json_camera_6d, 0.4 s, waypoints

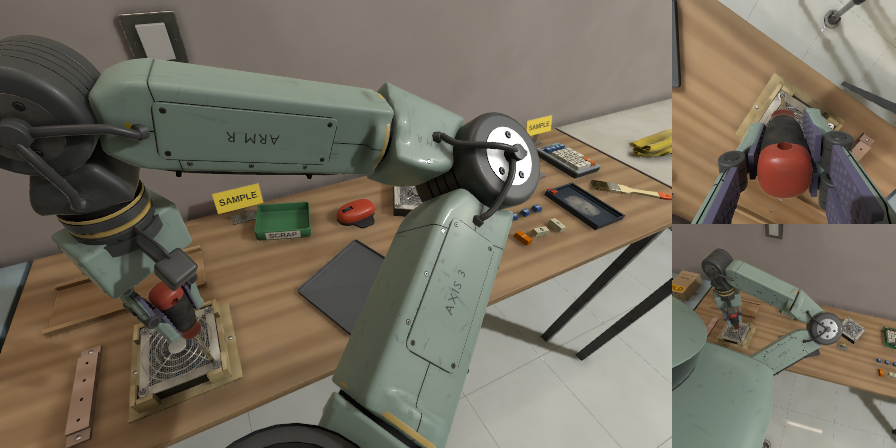R -190 101 370, 0 72 69, -55 58 -60, 31. Base. Head -20 44. Camera 539, 0 -72 -70
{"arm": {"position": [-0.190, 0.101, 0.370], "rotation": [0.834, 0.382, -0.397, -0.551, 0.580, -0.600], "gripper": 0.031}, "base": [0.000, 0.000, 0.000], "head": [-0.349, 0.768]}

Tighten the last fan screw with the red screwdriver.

{"arm": {"position": [-0.190, 0.107, 0.375], "rotation": [0.769, 0.444, -0.461, -0.639, 0.534, -0.553], "gripper": 0.022}, "base": [0.000, 0.000, 0.000], "head": [-0.348, 0.768]}
